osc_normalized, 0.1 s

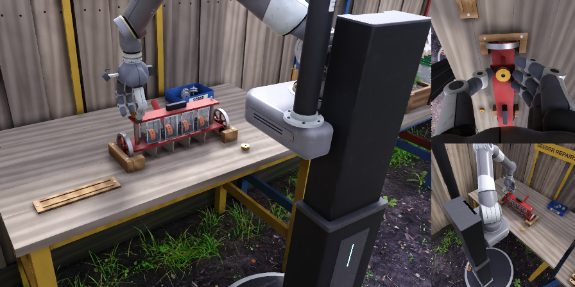R 525 339 181, 0 0 -100, 100 -1 0, 40, tips 0 -33 176, 30 30 178, 0 30 178, -30 30 178. Base. Camera -634 756 719, 74 -48 -47, -52 -85 4

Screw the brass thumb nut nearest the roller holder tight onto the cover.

[-0.001, -0.002, -0.002, 0.000, -0.001, 0.312, 0.48, 0.000, 0.000, 0.000, 0.000, 0.000, 0.000, 0.000, 0.000, 0.000, 0.000, 0.000, 0.000, 0.000, 0.000, 0.000]
